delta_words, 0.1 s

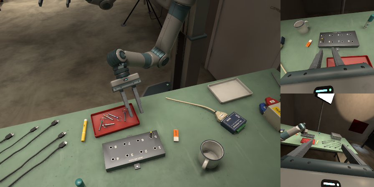R -484 388 1096, 10 22 -97, -98 -13 -13, 128. L -51 684 567, 30 69 -65, -92 2 -40, 38. Camera 786, -3 71 71, 100 5 0

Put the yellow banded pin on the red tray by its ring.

R right 0 tipaway 0 L right 37 up 8 near 47 tipnear 6 ccw 8 tipright 2
